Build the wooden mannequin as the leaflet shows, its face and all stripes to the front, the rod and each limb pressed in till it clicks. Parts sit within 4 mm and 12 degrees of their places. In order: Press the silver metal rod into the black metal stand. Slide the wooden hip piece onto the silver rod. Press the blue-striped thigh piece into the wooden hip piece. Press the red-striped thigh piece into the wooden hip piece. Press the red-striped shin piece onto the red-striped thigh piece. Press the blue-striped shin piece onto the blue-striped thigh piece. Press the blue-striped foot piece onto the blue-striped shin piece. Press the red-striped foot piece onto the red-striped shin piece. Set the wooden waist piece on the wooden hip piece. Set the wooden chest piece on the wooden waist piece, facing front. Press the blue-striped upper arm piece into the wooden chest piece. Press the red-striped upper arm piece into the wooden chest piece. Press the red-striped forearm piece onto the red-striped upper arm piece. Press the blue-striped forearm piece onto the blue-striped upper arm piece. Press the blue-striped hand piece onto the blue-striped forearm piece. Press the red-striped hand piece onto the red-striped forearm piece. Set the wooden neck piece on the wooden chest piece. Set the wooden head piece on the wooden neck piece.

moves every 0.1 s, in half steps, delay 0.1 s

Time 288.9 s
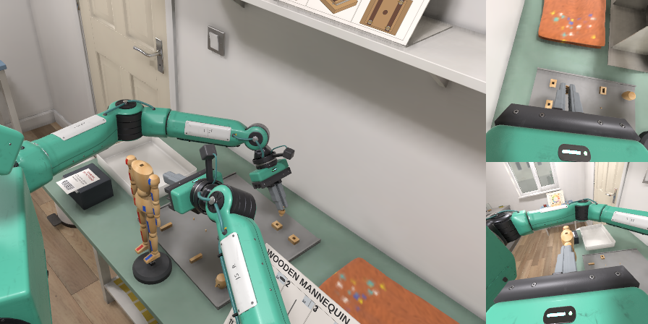C536 R464652443436528572574500567000e519662316 L535710489539581456424501434007e419664526

L426416488
L426418488500500500500
L425420487
L425420487
L423418486499500503500
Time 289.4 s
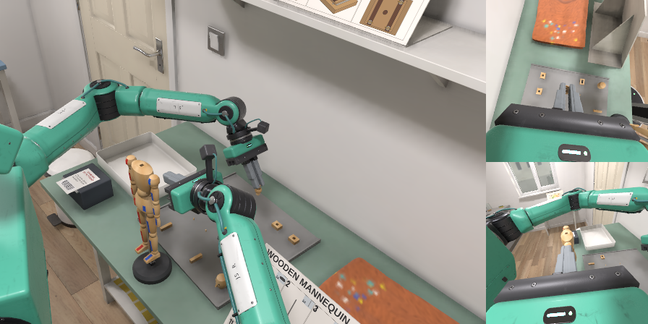C536 R464652443436528572574500567000e519662316 L516689486540581457425502434007e402655533

L423418486
L423420486500500500500e448470511
L423422486500500500500e447472509
L420424485e446474508
L419426483e448480507
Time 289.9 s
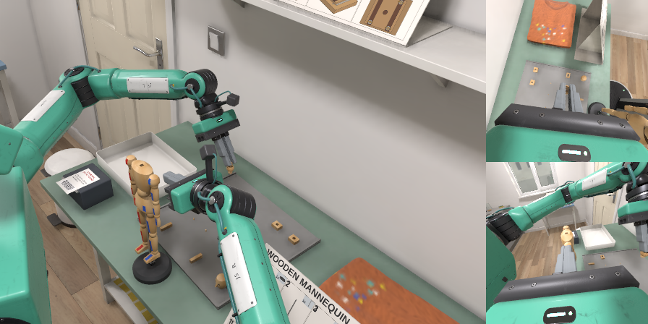C536 R464652443436528572574500567000e519662316 L495669483540581457425501433007e387648536

L418426481498500501500
L417428479498498501500
L416434476
L417442473
L421458469
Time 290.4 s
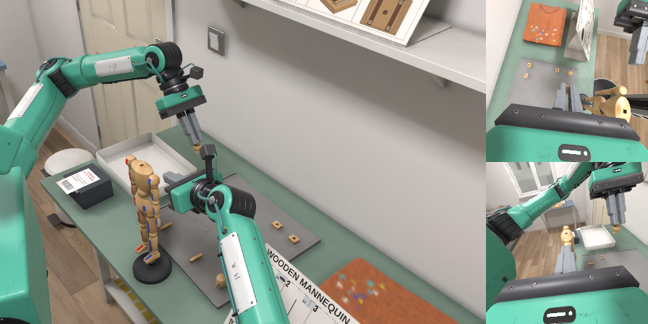C536 R464652443436528572574500567000e519662316 L476653479541580457426501432007e375645537

L432474468
L449492471
L466504474
L481506483
hold
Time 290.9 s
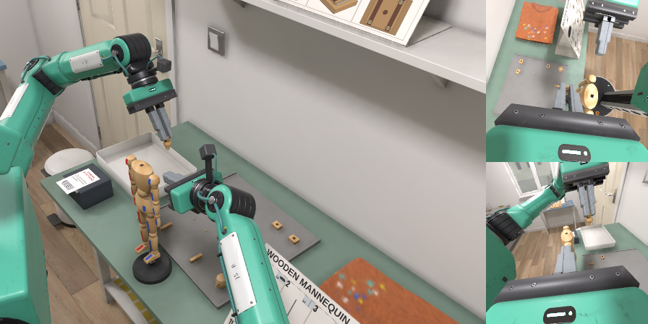C536 R464652443436528572574500567000e519662316 L460648472540581457426501433007e366645537

hold
hold
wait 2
L500498496
hold
L500498496
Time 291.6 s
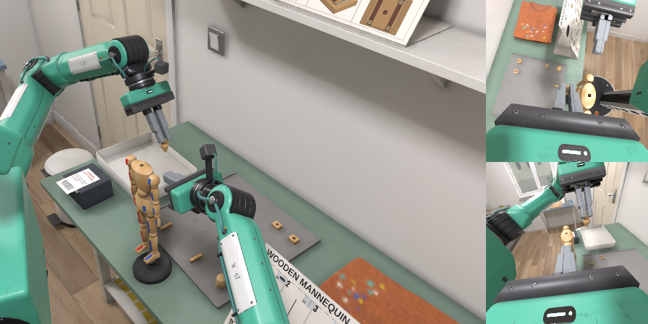C536 R464652443436528572574500567000e519662316 L460649471540581456426501433007e366645537

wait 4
L498498496
hold
hold
L482500484
L463504469500498500500e479498499
L452506459e472496498
L449504458499498498500
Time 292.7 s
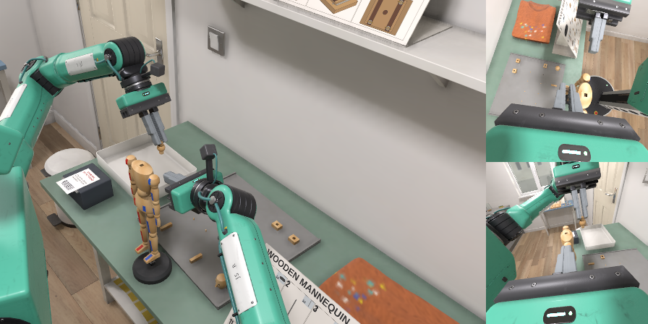C536 R464652443436528572574500567000e519662316 L455650468541581457427501432007e362645537

L458504462
L469504472
L483502484
hold
hold
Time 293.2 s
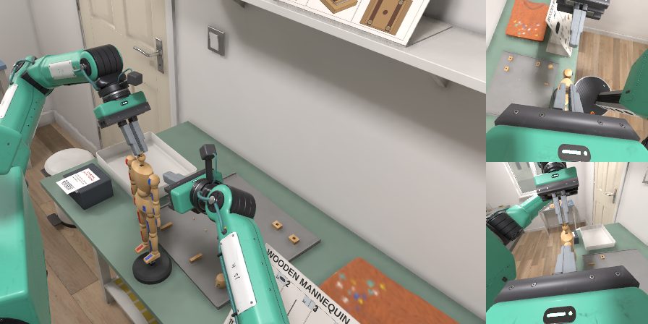C536 R464652443436528572574500567000e519662316 L448651461542580457427501432007e359646537

hold
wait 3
L498502496499500498500
L496504497
L496506497
L498506496500502500500
